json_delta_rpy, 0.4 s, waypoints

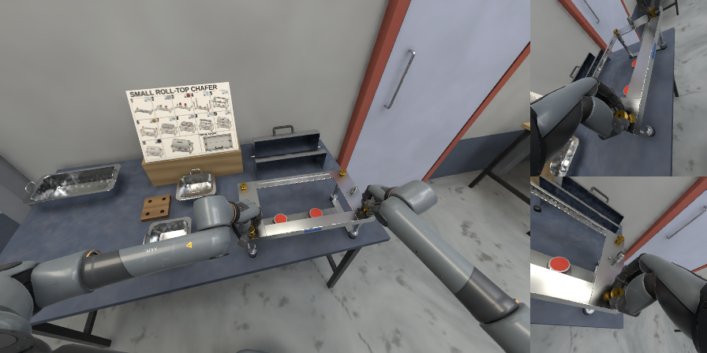R 591 -292 188, 1 1 -100, 100 1 1, 16, tips 15 29 123, 25 61 124, 6 62 124, -14 42 57. L 466 97 192, 0 1 -100, -87 50 0, 16, tips 20 -31 122, 25 -64 124, 6 -63 124, -13 -42 57. Base. Camera 128 11 776, 70 8 -71, 12 -99 0

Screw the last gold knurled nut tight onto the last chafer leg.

{"right": {"position": {"x": 2.2, "y": -2.0, "z": -4.0}, "rotation": {"roll": 0.0, "pitch": 0.1, "yaw": -0.1}, "grip": 0.01, "thumb": {"thumb_x": 5.0, "thumb_y": 29.9, "thumb_z": -12.0}, "index": {"index_x": -1.0, "index_y": -11.7, "index_z": -4.0}, "middle": {"middle_x": 0.0, "middle_y": -12.5, "middle_z": -5.5}, "ring": {"ring_x": 0.2, "ring_y": -0.7, "ring_z": 0.6}}, "left": {"position": {"x": 1.2, "y": -0.5, "z": -3.1}, "rotation": {"roll": -0.1, "pitch": 0.4, "yaw": -12.1}, "grip": 0.01, "thumb": {"thumb_x": -2.8, "thumb_y": -24.0, "thumb_z": -9.0}, "index": {"index_x": -1.0, "index_y": 12.1, "index_z": -3.4}, "middle": {"middle_x": 0.0, "middle_y": 12.0, "middle_z": -5.1}, "ring": {"ring_x": 0.1, "ring_y": 0.1, "ring_z": 0.0}}}
